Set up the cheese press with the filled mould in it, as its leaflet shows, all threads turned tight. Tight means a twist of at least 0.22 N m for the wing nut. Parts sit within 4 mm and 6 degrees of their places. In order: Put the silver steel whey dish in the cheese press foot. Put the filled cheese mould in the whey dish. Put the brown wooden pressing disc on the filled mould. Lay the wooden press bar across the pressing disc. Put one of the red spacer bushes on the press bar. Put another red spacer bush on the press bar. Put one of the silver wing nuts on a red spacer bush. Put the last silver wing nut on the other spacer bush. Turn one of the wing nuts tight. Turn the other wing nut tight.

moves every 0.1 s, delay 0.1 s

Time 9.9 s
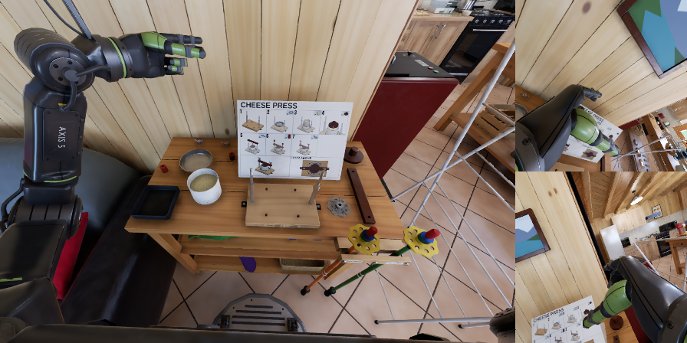C549 R611534310436532570557458571072t515488623i515605624m506544574r490540566l479539559e614603244 L469532358597510523524484404096t515512623i524395624m506394625r490460566l479461560e396585291 E502549

L511494491493509484500e502506498
L511492489491511480500e504509498
L510489487490512476500e503511496
L508487486487514472500e503512495
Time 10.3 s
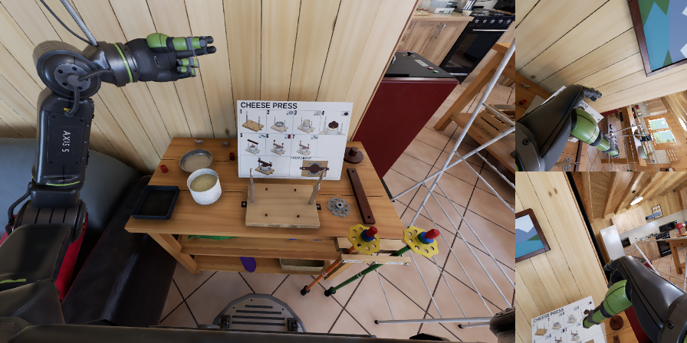C549 R611534310436532570557458571072t515488623i515605624m506544574r490540566l479539559e614603244 L474528353598483508502468405096t515512623i524395624m506394625r490460566l479461560e397588290 E502549

L504484487484515469500e504513495
L498482489482516466500e505514494
L491481493479516463500e505516493
L482482498476516459500e506517492
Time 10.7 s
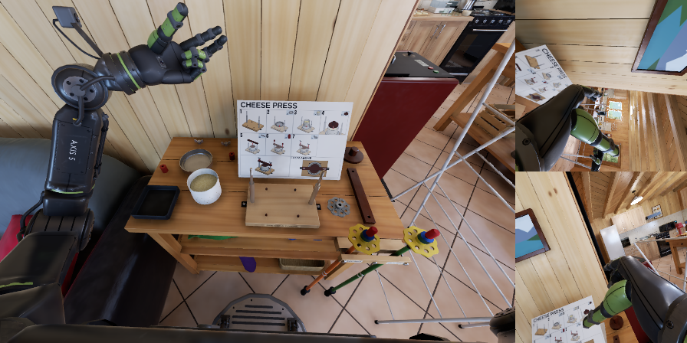C549 R611534310436532570557458571072t515488623i515605624m506544574r490540566l479539559e614603244 L473519349578437499461453421096t515512623i524395624m506394625r490460566l479461560e399594287 E502549

L474485504474517457500e506518490
L467489511471517455500e507517490
L460497519469517454500e508518489
L455508526467517453500e508519488
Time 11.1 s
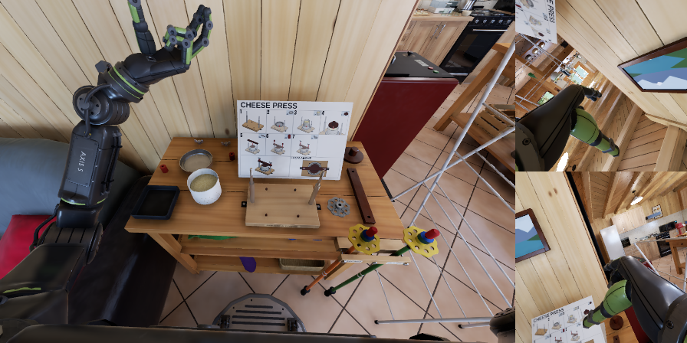C549 R611534310436532570557458571072t515488623i515605624m506544574r490540566l479539559e614603244 L458514355525406522417468455096t515512623i524395624m506394625r490460566l479461560e401601283 E502549

L452520531466516451500e508519487
L452534535465515451500e508518486
L455547536464514451500
L460559535464513451500
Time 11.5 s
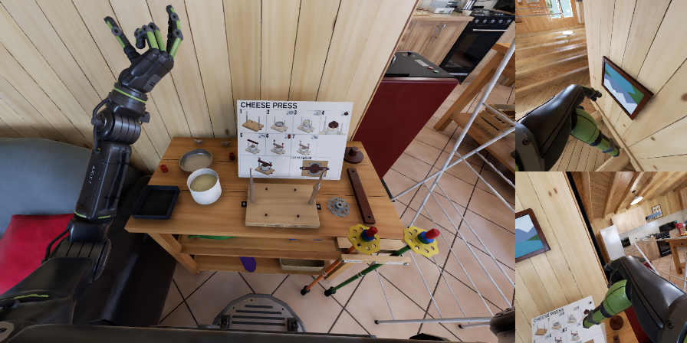C549 R611534310436532570557458571072t515488623i515605624m506544574r490540566l479539559e614603244 L435529372471433569404521480096t515512623i524395624m506394625r490460566l479461560e404609277 E502549

L468569530465512453500
L476577524465511454500e508515484
L484580517465509456500e508515485
L492581510466508458500e507513485
